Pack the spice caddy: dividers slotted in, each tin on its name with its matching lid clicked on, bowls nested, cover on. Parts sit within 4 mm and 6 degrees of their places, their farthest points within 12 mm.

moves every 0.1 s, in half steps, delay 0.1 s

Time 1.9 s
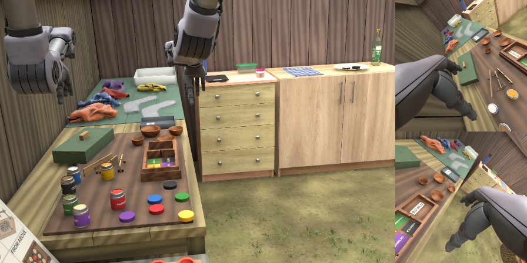C518 R489587612500600500493500600096t515488623i526605624m505606625r484606622l460602603e495524509 L386572578500600500507500400096t515512623i526395624m505394625r484394622l460398603e405535476

hold
R504500499
R518500495500502500500
R541500489500506500500
R565500480499510502500
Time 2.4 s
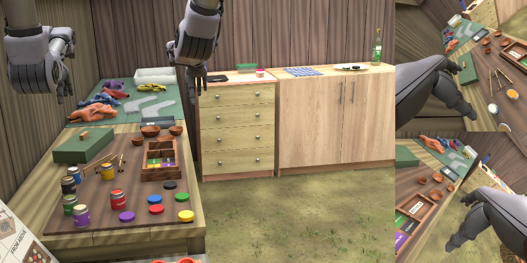C518 R493587611500600500495500600096t515488623i526605624m505606625r484606622l460602603e497526508 L386572578500600500507500400096t515512623i526395624m505394625r484394622l460398603e405535476

R586494472499512502500
R601488462499512502500
R608478453499512502500
R609470445500510500500
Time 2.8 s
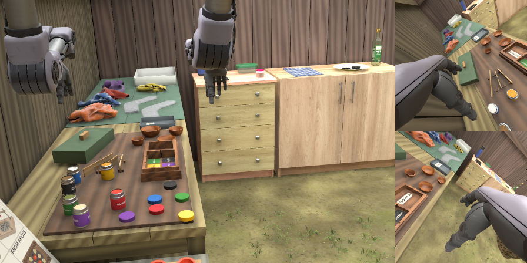C518 R514584603498600500504500600096t515488623i526605624m505606625r484606622l460602603e509532498 L386572578500600500507500400096t515512623i526395624m505394625r484394622l460398603e404535476

R602460439
R589450433
R573444432500496500500
R554442431500492500500
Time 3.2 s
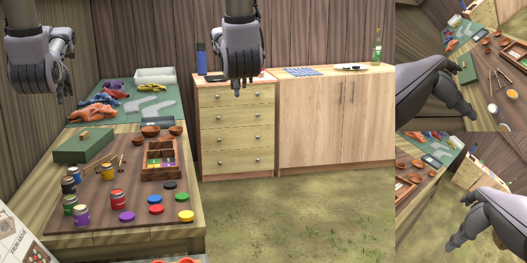C518 R533574589499600501505499600096t515488623i526605624m505606625r484606622l460602603e526535484 L386572578500600500507500400096t515512623i526395624m505394625r484394622l460398603e404535476

R539442432501490498500
R522446440499488498500
R512454447498488499500
R506466460498490499500
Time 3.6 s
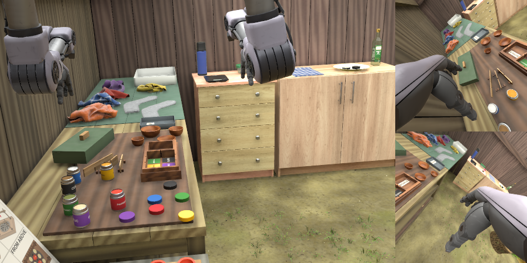C518 R538562576500600501497499600096t515488623i526605624m505606625r484606622l460602603e539534472 L386572578500600500507500400096t515512623i526395624m505394625r484394622l460398603e404535476

R502478471498492499500
R500490487
hold
hold
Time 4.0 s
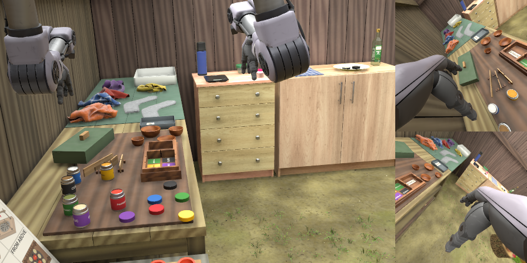C518 R538559572500600500493500600096t515488623i526605624m505606625r484606622l460602603e543533469 L386572578500600500507500400096t515512623i526395624m505394625r484394622l460398603e405535476

hold
Lr500501500
Lr502518501l501505503
Lr504548490l507532506
Lr505562461l512559488
Lr503543449l511555461
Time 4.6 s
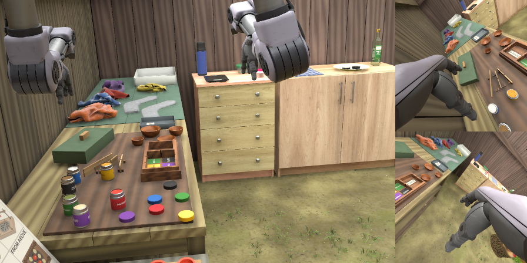C518 R538559572500600500494500600096t515488623i526605624m505606625r484606622l460602603e543533469 L386572578500600500507500400096t515512623i526395624m505394625r488443609l468433608e405535476

Lr501517462l505529452
Lr500502481l501506469
Lr500500492l500500491
Lr500500495l500500497
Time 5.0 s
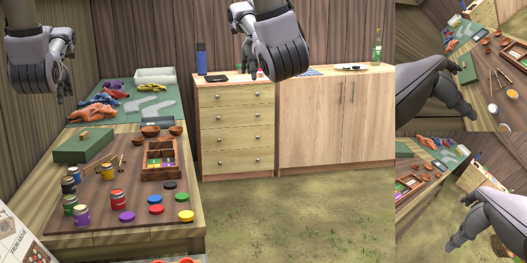C518 R538559572500600500494500600096t515488623i526605624m505606625r484606622l460602603e543533469 L386572578500600500507500400096t515512623i526395624m505394625r489460568l473463561e405535476

B501496501
B504489502
B508481504
B511473506
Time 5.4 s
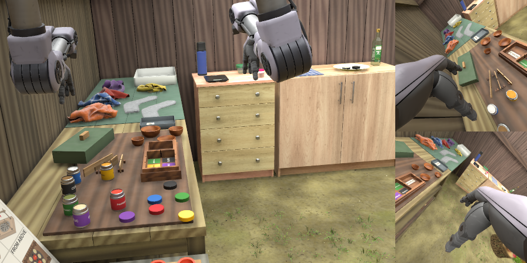C518 R542559574500600500493500600096t515488623i526605624m505606625r484606622l460602603e547533472 L389572579500600500507500400096t515512623i526395624m505394625r489460566l473463560e409535478

B514465509
B517458510
B520451511
B522447512
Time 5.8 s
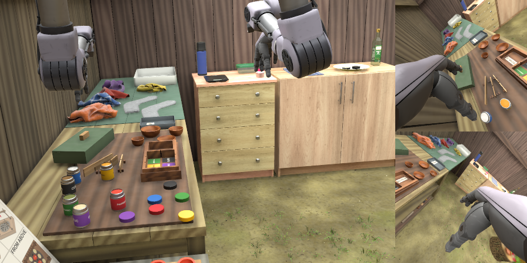C518 R553559583500600500490500600096t515488623i526605624m505606625r484606622l460602603e558533479 L400572585500600500510500400096t515512623i526395624m505394625r489460566l473463560e420535482

B523443514
B525440514
B526436515
B527434515
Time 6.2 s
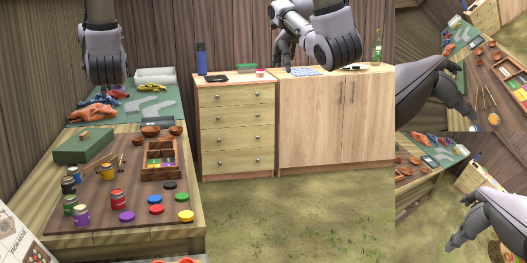C518 R575559601500600500486500599096t515488623i526605624m505606625r484606622l460602603e587533499 L422572596500600500514500401096t515512623i526395624m505394625r489460566l473463560e449535495

B527434515
B527436515
B527436516
B525440514
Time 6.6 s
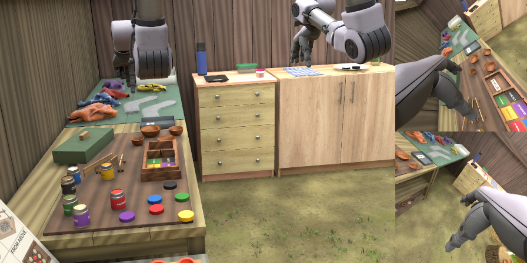C518 R596559620500600500481500598096t515488623i526605624m505606625r484606622l460602603e612533519 L443572607500600500519500402096t515512623i526395624m505394625r489460566l473463560e474535508

B523444513
B521448512
B518454511
B516460509
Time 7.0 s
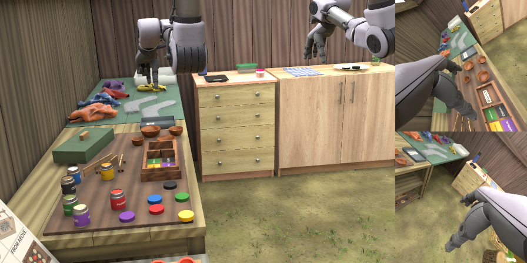C518 R611559635500600500478500597096t515488623i526605624m505606625r484606622l460602603e632533535 L460572617500600500522500403096t515512623i526395624m505394625r489460566l473463560e494535520

B513467508
B510474506
B507484504
B504492502
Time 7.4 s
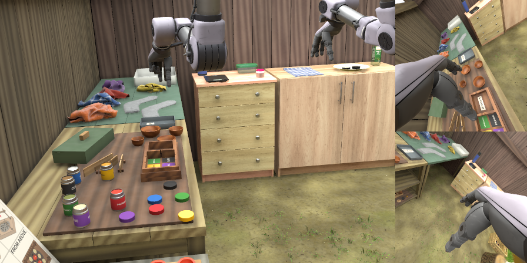C518 R619559643500600500476500597096t515488623i526605624m505606625r484606622l460602603e641533543 L468572623500600500524500403096t515512623i526395624m505394625r489460566l473463560e504535526

hold
hold
hold
hold
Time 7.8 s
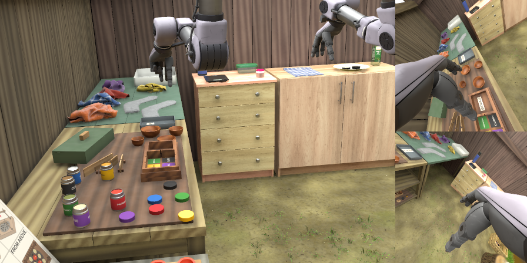C518 R619559644500600500476500597096t515488623i526605624m505606625r484606622l460602603e642533544 L468572623500600500524500403096t515512623i526395624m505394625r489460566l473463560e505535526

hold
R500502500 L500502500
R500508500e500508500 L500508500e500508500
R500522500e500524500 L500522500e500524500
R500538500e500538500 L500538500e500538500
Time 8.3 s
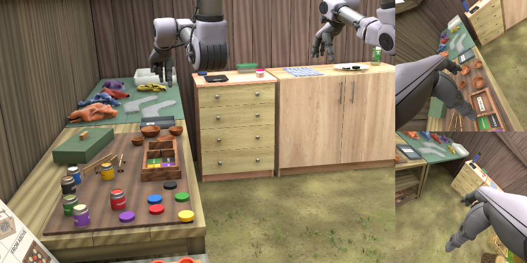C518 R619561644500600500476500597096t515488623i526605624m505606625r484606622l460602603e642533544 L468573623500600500524500403096t515512623i526395624m505394625r489460566l473463560e505536526

R500548500e499542498 L500548500e501542498
R500550500e499542498 L500550500e501542498
R501548498e499542498 L500546500e501542498
R500544500e500542500 L500542500e500542500
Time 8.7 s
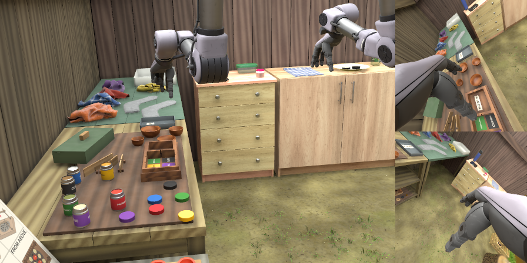C518 R619571644500600500476500597096t515488623i526605624m505606625r484606622l460602603e641542544 L468583623500600500524500403096t515512623i526395624m505394625r489460566l473463560e505544526

R500542500e500542500 L500542500e500542500
R500540500e500542500 L500540500e500542500
R500540500e500542500 L500540500e500542500
R500540500e500542500 L500540500e500542500
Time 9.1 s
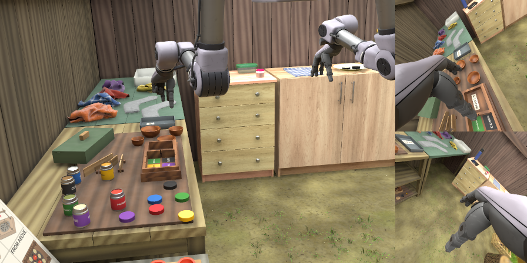C518 R619581644500600500476500597096t515488623i526605624m505606625r484606622l460602603e641553543 L468594623500600500524500403096t515512623i526395624m505394625r489460566l473463560e505556526

R500540500e500542500 L500542500e500542500
R500534500e501540502 L500536500e500542500
R500524500e503536505 L500524500e499536502
hold
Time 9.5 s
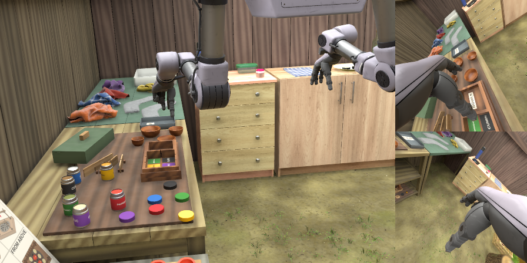C518 R619589644500600500476500597096t515488623i526605624m505606625r484606622l460602603e642562544 L468601623500600500524500403096t515512623i526395624m505394625r489460566l473463560e505564526

hold
hold
hold
hold
L495504496500494500500t500498501i500502501m500502500
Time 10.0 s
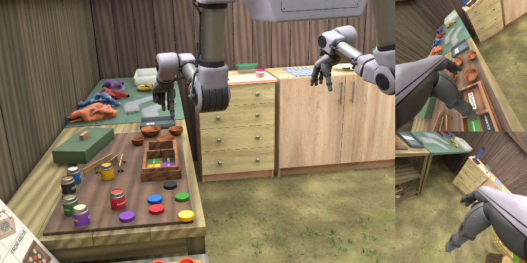C518 R619589644500600500476500597096t515488623i526605624m505606625r484606622l460602603e642562544 L468601623500600500524500403096t515512623i526395624m505394625r489460566l473463560e505565526

L486508492500488500500t500494501i499505501m500506500
L476514484500480500500t500491501i499509501m500509500
L466518481500472500500t500490501i499510500m500511500
L461522478500466500500t500490500i499510500m500511500
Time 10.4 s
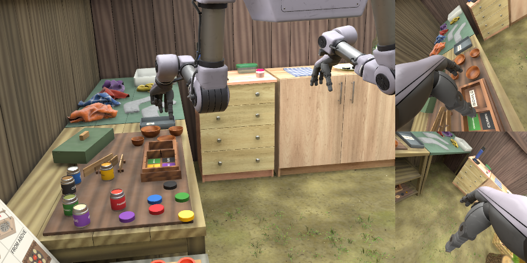C518 R619589644500600500476500597096t515488623i526605624m505606625r484606622l460602603e642562544 L465602621500600500532500405091t515506624i525401626m505400625r489460566l473463560e504565524

L459522477500464500500t500490500i499510500m500511500
L459522475499464502500t500489500i499510500m500511500
L459522475499464502500t500489500i499510500m500511500
L461522478500466500500t500489500i499510500m500511500
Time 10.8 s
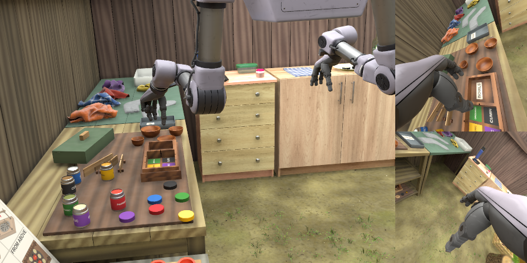C518 R619589644500600500476500597096t515488623i526605624m505606625r484606622l460602603e642562544 L456607616500600500556500417065t515494624i524414626m505414625r489460566l473463560e501565521

L459522477500466500500t500490500i499511500m500511500
L459522477499466502500t500490500i499511500m500511500
L459522475499464502500t500490500i499511500m500511500
L461522478500464500500t500490500i499508500m500511500
